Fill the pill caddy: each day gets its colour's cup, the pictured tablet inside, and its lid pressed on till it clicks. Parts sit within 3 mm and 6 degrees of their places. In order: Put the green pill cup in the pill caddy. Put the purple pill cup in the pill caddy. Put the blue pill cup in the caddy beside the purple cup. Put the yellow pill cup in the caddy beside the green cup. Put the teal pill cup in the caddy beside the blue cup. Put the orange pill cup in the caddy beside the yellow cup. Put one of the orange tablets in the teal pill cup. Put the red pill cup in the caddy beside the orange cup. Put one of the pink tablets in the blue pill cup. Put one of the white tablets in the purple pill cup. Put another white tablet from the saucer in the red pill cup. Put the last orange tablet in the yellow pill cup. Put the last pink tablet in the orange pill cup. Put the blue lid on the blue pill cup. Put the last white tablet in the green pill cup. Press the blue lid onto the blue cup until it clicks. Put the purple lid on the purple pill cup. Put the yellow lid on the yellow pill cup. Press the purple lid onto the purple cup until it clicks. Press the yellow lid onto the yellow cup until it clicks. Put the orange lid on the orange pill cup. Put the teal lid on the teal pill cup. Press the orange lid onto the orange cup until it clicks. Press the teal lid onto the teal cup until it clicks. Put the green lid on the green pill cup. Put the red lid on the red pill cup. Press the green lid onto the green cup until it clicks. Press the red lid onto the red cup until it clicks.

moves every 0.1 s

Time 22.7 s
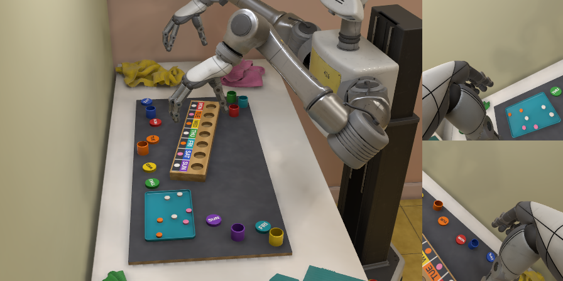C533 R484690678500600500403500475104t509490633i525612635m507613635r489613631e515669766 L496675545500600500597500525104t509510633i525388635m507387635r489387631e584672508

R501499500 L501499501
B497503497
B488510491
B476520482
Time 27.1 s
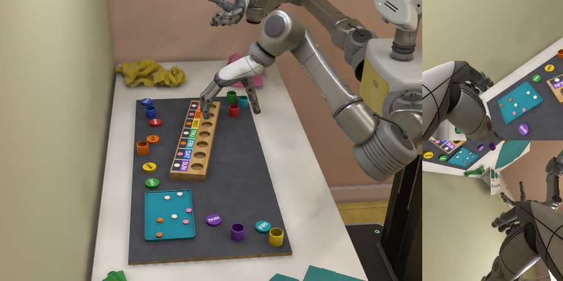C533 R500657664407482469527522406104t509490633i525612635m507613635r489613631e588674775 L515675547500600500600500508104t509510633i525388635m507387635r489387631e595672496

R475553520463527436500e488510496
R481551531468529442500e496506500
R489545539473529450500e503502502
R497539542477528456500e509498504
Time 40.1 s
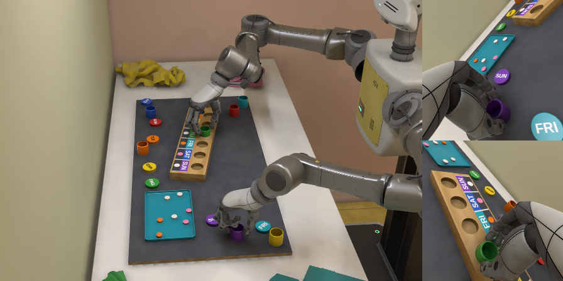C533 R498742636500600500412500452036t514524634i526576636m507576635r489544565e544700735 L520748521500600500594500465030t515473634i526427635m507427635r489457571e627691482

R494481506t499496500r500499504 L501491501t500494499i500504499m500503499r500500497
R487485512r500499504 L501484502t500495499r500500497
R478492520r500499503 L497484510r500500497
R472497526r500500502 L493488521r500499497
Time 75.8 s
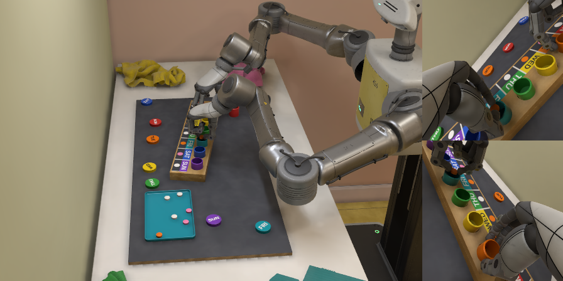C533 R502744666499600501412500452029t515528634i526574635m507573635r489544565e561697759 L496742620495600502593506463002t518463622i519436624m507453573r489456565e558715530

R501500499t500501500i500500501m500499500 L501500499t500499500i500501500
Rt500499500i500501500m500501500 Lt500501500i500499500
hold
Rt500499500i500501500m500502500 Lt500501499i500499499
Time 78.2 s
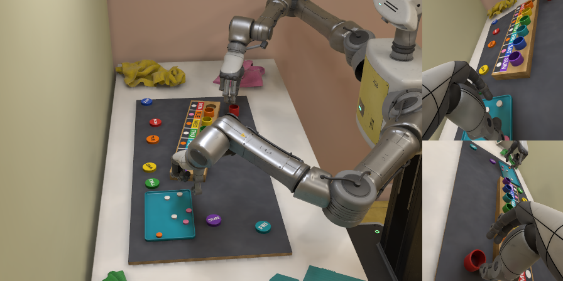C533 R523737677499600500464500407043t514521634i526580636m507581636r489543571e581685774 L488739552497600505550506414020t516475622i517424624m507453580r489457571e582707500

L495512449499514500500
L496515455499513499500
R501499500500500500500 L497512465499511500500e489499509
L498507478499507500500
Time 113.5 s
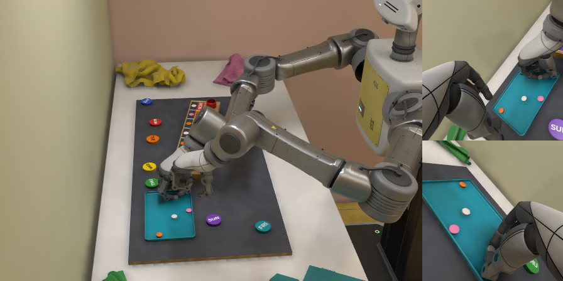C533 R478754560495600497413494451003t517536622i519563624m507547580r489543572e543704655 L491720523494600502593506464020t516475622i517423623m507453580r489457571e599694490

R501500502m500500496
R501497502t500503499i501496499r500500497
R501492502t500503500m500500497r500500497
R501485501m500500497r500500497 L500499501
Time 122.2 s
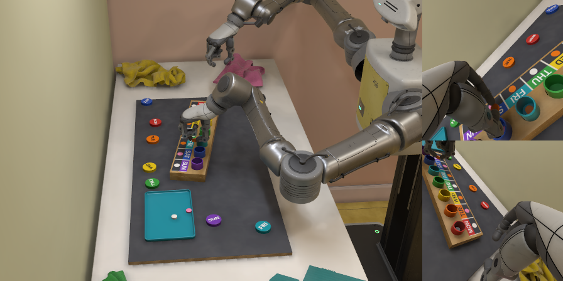C533 R511720705495600497414494450020t515525622i517576624m507547580r489543571e600675781 L491739613495600501597505476002t518462622i519436624m507453572r489456564e559711527

L513499551501505500500e482499532
L513499550500506500500
L512499550500506500500
L512500550501506500500
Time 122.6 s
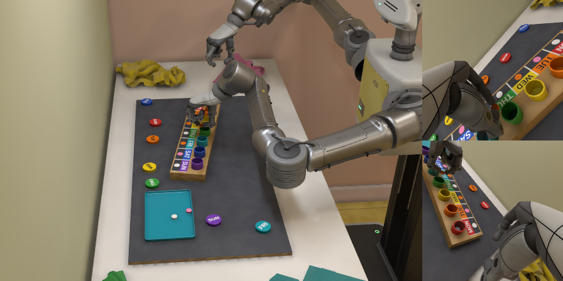C533 R511720705495600497414494450020t515525622i517576624m507547580r489543571e600675781 L496738634495600501595505468002t518462622i519436624m507453572r489456564e552711541

L512500548501505501500
L510502539501504501500
L508504528500503500500
L505506514
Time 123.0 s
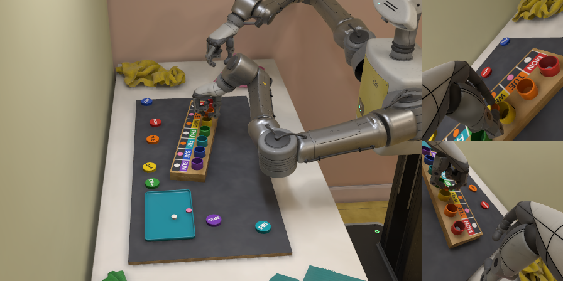C533 R511720705495600497414494450020t515525622i517576624m507547580r489543571e600675781 L500740650495600502593505463002t518462622i519436624m507453572r489456564e548712554

L502507504
hold
hold
L501499499
hold
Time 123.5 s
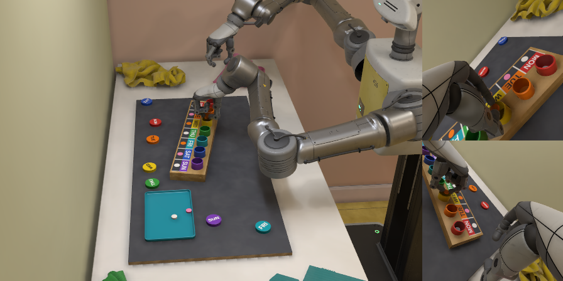C533 R511720705495600497414494450020t515525622i517576624m507547580r489543571e600675781 L500742650495600502593505463002t518462622i519436624m507453572r489456564e548714555

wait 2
L501499498
R501499498
L501499498
hold
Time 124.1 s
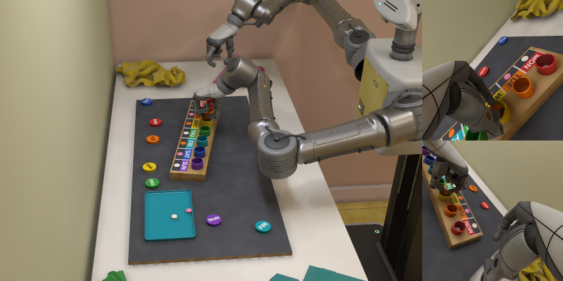C533 R511720705495600497414494450020t515525622i517576624m507547580r489543571e600675781 L500742650495600502593505463002t518462622i519436624m507453572r489456564e548714554

hold
hold
Lt500498500i501502499
L501500500t500499500i500501500
Lt500501500i500499500
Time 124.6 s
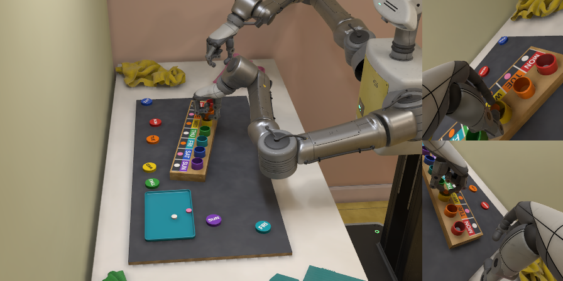C533 R511720705495600497414494450020t515525622i517576624m507547580r489543571e600675781 L500742650495600502593505463002t518462622i519435624m507453572r489456564e548714555

L501500499
Lt500501500i500499500
Lt500502500i500499500
Lt499505500i499495500
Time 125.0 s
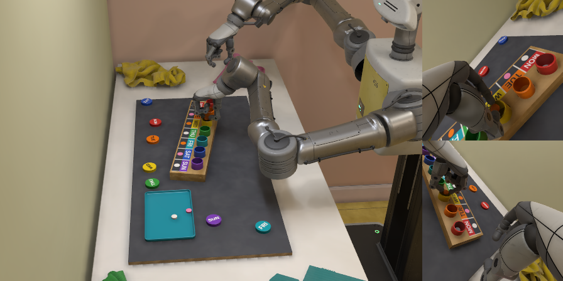C533 R511720705495600497414494450020t515525622i517576624m507547580r489543571e600675781 L500742650495600502593505463004t517464622i518434624m507453572r489456564e548714554

R501499497 L501498499t499508500i499492500m500500504r500501503
R498500488 L501492499t499509500i499491500m500500506r500501505
R493502476e475505491 L501486498t499507500m500500506r500501505
R488505462501501500500 L500488489m500500504r500500504
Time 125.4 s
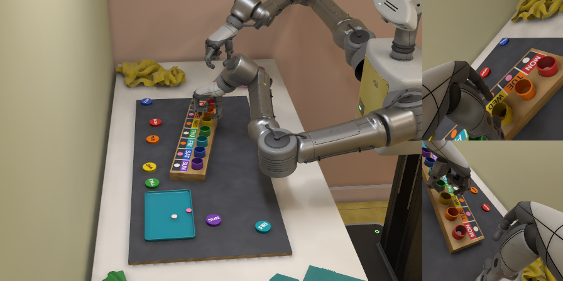C533 R509721700495600497414494449020t515525622i517576624m507547580r489543571e595676779 L500739650495600502593505463018t516473622i517424624m507453577r489457569e548712554

R484508450 L498495478e505496480
R483509444500501500500 L497499463m500500502
R483508444 L497500454
R484508445500502501500 L496499450
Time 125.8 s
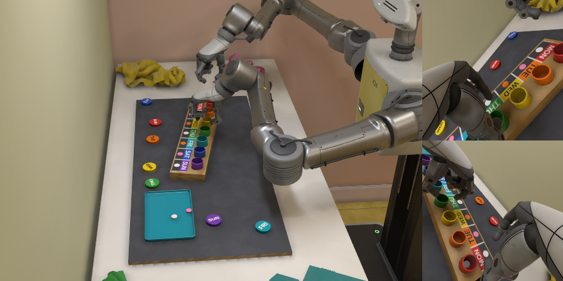C533 R502725679496600497413495451020t515525622i517576624m507547580r489543571e573682768 L498739636495600502593505463020t516475622i517424624m507453580r489457571e551712543

R484507447 L496499450
R487506456e464509465 L496499450500499500500
R491504468 L496499450
R496502484 L496499450e523496463
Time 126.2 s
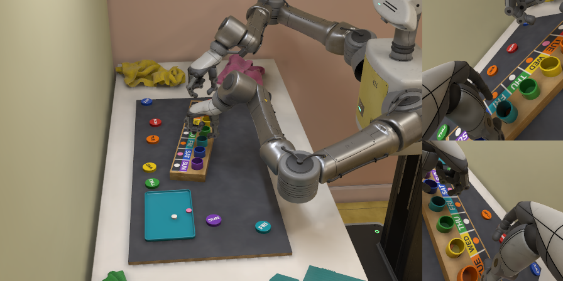C533 R496728660496600498412495452020t515525622i517576624m507547580r489543571e558686755 L496739615495600502593505464020t516475622i517424624m507453580r489457571e559712526

R499500495 L496498450
L496499450
L496499451
L496500450
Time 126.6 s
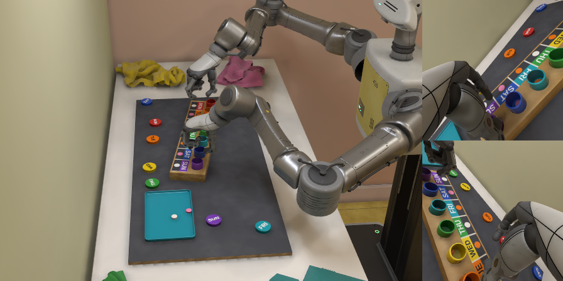C533 R495728659495600498412495452020t515525622i517576624m507547580r489543571e557687754 L494739594495600502593505464020t516475622i517424624m507453580r489457571e570710512

L495499450
L496499450500499500500
L496499451
L496501450
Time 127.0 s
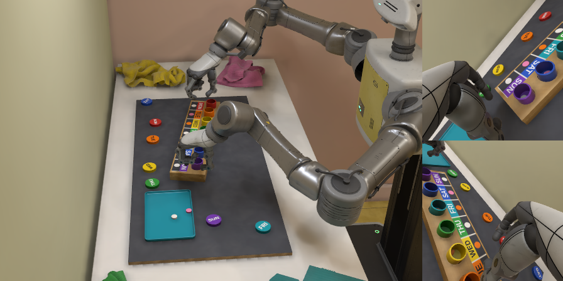C533 R495728659495600497412495452020t515525622i517576624m507547580r489543571e557687754 L491739573495600502593506465020t516475622i517424624m507453580r489457571e580708502

L495504450e522493483
L496510450
L496514452
L497513461
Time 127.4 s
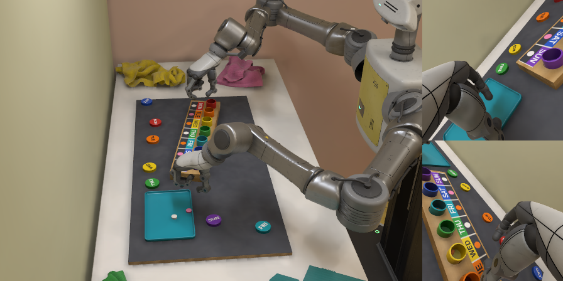C533 R495728659495600497412495452020t515525622i517576624m507547580r489543571e557687754 L489742552495600502593505465020t516475622i517424624m507453580r489457571e590706495

L498509472
L499504485
hold
hold
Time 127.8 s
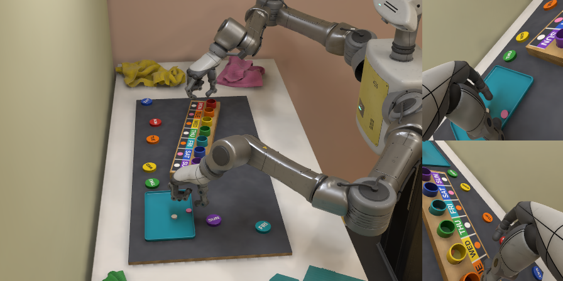C533 R495728659495600498412495452020t515525622i517576624m507547580r489543571e557687754 L488745544495600502593505465020t516475622i517424624m507453580r489457571e592707493

hold
hold
hold
R501499502 L501499502
L501499503
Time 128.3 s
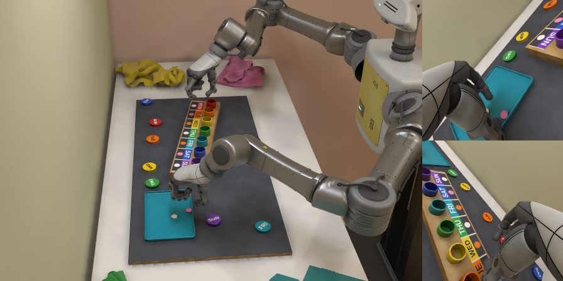C533 R495728659495600498412495452020t515525622i517576624m507547580r489543571e557687754 L488745545495600502593505465020t516475622i517424624m507453580r489457571e592707493

hold
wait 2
Rt500500501i500502501m500500501
Rt498494506i500510507m499501512
Rt496482511i502523511m498511534
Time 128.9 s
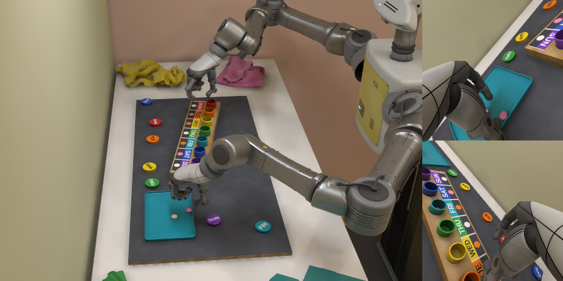C533 R495728659495600498412495452028t514521627i517583629m506547588r489543571e558687754 L488745545495600502593505465020t516475622i517424624m507453580r489457571e592707493

Rt494471510i507530509m499541550
Rt495474504i506524503m501556540
Ri506511499m502546518
Rt499493498i503503499m501528502
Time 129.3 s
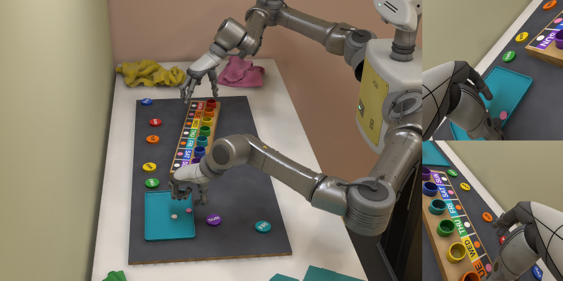C533 R495728659495600498412495452098t509492634i525610636m507603635r489543571e558687754 L488745545495600502593505465020t516475622i517424624m507453580r489457571e592707494

Rm500513500
Rm500507500
Rt501504500i500502499m500496500 L502498500500499500500t500501500i500499499
Rt501508501i500499500m500491500 L505496499499499499500t499505500i499495499
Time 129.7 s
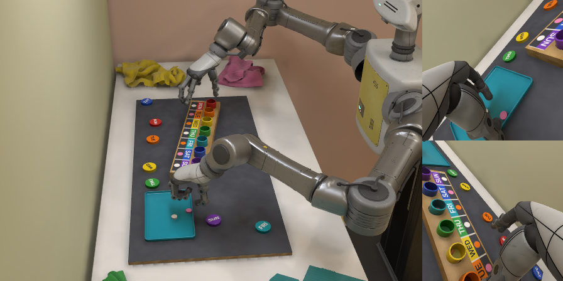C533 R495728659495600498412495452099t509493633i525607636m507609635r489543571e558687754 L488745545495600502594505466021t515475622i517423623m507453580r489457571e592707493

Rt502510501i500496499m500489500 L509495498498500497500t499508502i499492502
Rt502510500i500495498m500489500 L511495498498500496500t498510505i499490505
Rt502510500i500495498m500489500 L510495498499500496500t497514508i500490508
Rt502510500i500494499m500489500 L510497498499500496500t497510508i500494508
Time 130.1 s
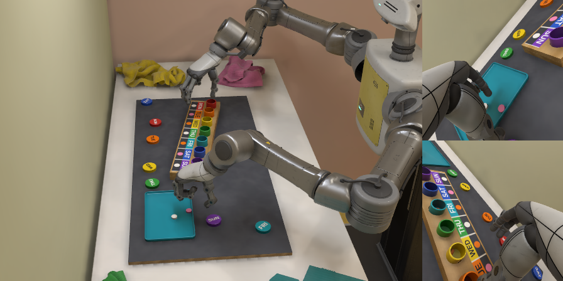C533 R495728659495600498412495452075t511506634i525600635m506594635r489543571e558687754 L492744544500600500594500465042t512489629i516410631m507453580r489457571e593705493

Rt502510500i500493500m500489500 L510498498499500496500t498508505i500495505
Rt502511500i500491500m500495500 L510501498498500496500t500501502
Rt501504500i500490500m500495500 L510502498498500496500
Rt500503500i501494500m500496500 L511504498499500496500
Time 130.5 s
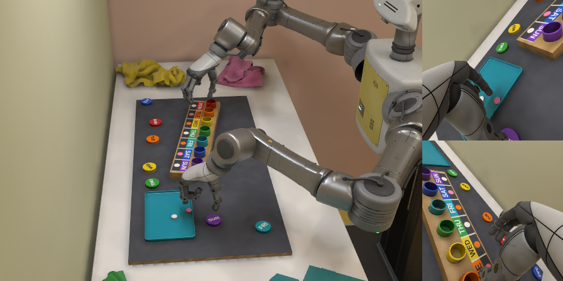C533 R495728659495600498412495452055t513516634i525589635m506586635r489543571e558687754 L496745542506600497594493466046t512492633i516407634m507453580r489457571e594703492

Rt500502500i500495500 L510504498499500496500
Ri500495500 L507506498
Rt500503500i500498500m500498500 L503506499
Rt500500501m501500500 L501506500
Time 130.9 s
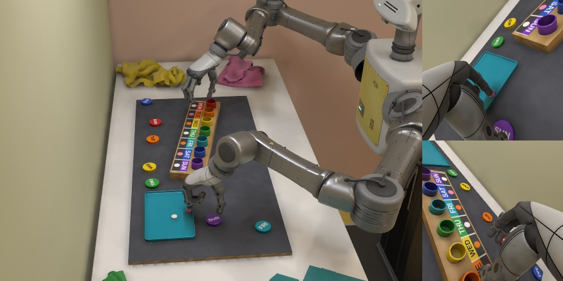C533 R495728659495600498412495452048t513519634i525585635m506582635r489543571e558687754 L499747542509600497593490466046t512492633i516407634m507453580r489457571e595703492

Rt500501500i500499500m501500500 L500505501
Rm500501500 L499503501
L497501501
L494500500
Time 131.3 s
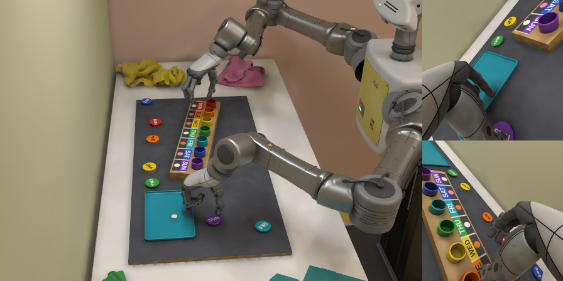C533 R495728659495600498412495452048t513519634i525584635m507583635r489543571e558687754 L497748542509600497593491466046t512492633i516407634m507453580r489457571e595704492

Rt500499500 L492500500i500499501
L490500501
L489500501
L488500501
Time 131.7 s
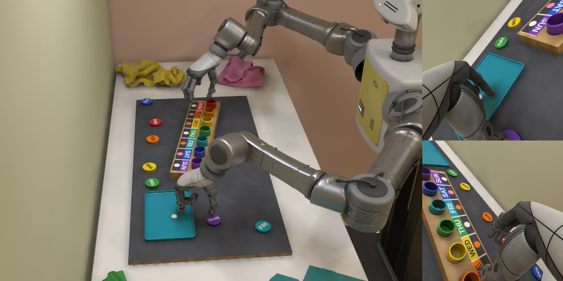C533 R495728659495600498412495452048t513519634i525583635m507583635r489543571e558687754 L493748542509600497593491466046t512492633i516406635m507453580r489457571e591705494

L488500500
L492495500
L496490501
L491490504501500504500
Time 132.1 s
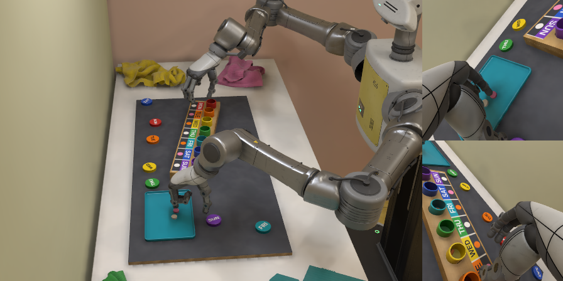C533 R495728659495600498412495452048t513518634i525583635m507583635r489543571e558687754 L489746542509600497593491466047t512492633i516406635m507453580r489457571e588705496

L483494507502500508500
L478497508503500510500
L478498507503500510500
L487499504502500506500
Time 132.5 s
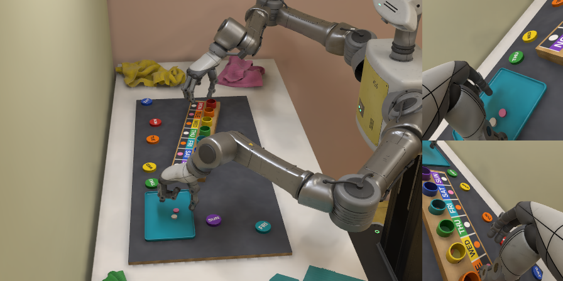C533 R495728659495600498412495452048t513518634i525583635m507583635r489543571e558687754 L480745545496600501594504465047t512492633i516406635m507453580r489457571e585708498

L496499502501500503500
hold
hold
L501500500t500498498i500502498
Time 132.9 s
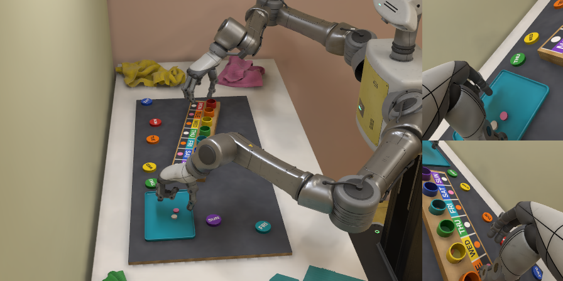C533 R495728659495600498412495452048t513518634i525583635m507583635r489543571e558687754 L479745545495600502594506465046t512492632i516406635m507453580r489457571e585709498

Lt501494495i500505495
L501500500t502492492i500508492
Lt502490492i500509491
Lt502490495i501509494
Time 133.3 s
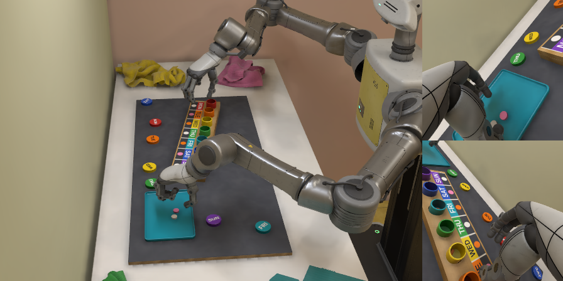C533 R495728659495600498412495452048t513518634i525583635m507583635r489543571e558687754 L479746545495600502594506465030t514481624i516417625m507453580r489457571e585709498

Lt501495499i500499500
Lt499500502i500501501m500500498r500500499
Lt499506502i500502499m499500500r500500501
L501499501t500502498m500500501r500500501
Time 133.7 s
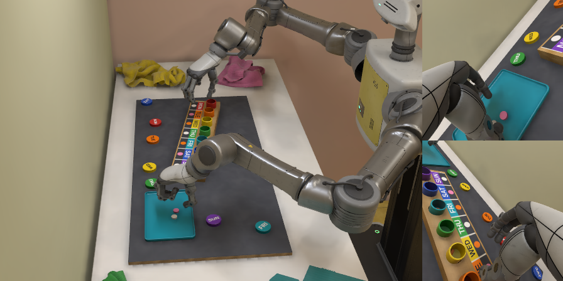C533 R495728659495600498412495452048t513518634i525583635m507583635r489543571e558687754 L479746545495600502594506465030t514482625i517420624m506453580r489457571e585709498

Lt500498497m500500501
Lt501496498i501503500
Lt501496500
hold
Lt501498500i500501500
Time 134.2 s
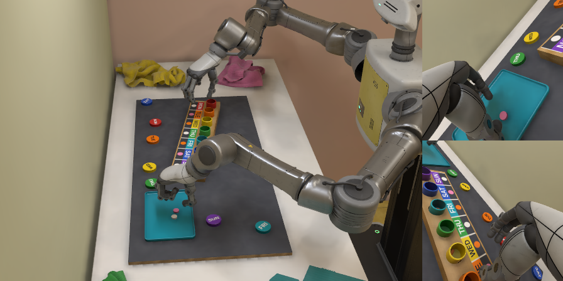C533 R495728659495600498412495452048t513518634i525583635m507583635r489543571e558687754 L479746545495600502594506465023t515477622i518423624m507453580r489457572e585709498

R500499501 L501501500i500503499r500500499e498497501
R495501505501500497500 L502510500i500502500e499503501
R488503510502500495500 L502518500t500496500i500504500e500509501
R479505516502500496500 L501519501t501495500i500505500
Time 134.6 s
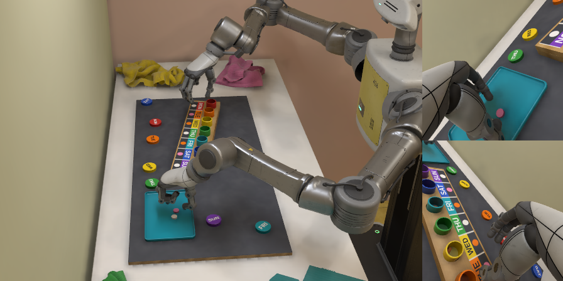C533 R493728661499600499412499452048t513518634i525583635m507583635r489543571e557686753 L479750545495600502594506465020t515476622i518426624m507453580r489457571e586710498

R474506521 L501514501t501495500r500500501
R472506524 L501507501t501495500i501505500
R472507525 L501503501t501495500i501505500
R471507524 L501502501t501495500i501505500
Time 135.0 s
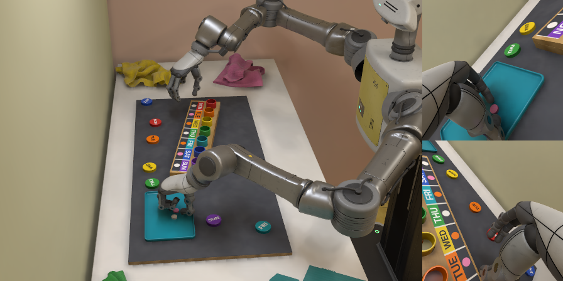C533 R481732670501600500412501452049t513518634i525583635m507583635r489543571e557688754 L479754545495600502594506465011t516469622i518432624m507453580r489457572e586712498

R470507524 Lt501496500i500505500
R471507524 Lt501496500i500505500
R471508524e496503495 Lt500496500i500505500
R471507523500499501500 Lt501496500i501505500
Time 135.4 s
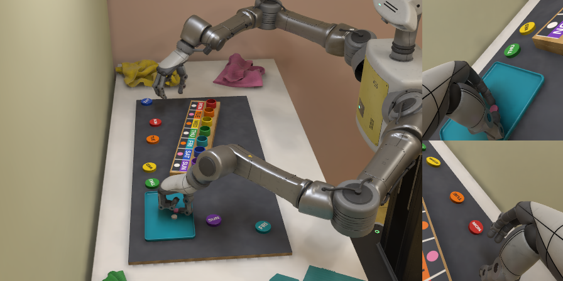C533 R468735681501600500412501452049t513518634i525583635m507583635r489543571e556690753 L479754545494600502594506465004t517465622i519436624m507453580r489457572e586712498

R472506523 Lt500499500i500502499r500500499
R472507523 L502500500t500498499i501503498m500500497r500500497
R471507524 L502498500
R471506523 L501493500t500496499i500504499m500500496r500500497
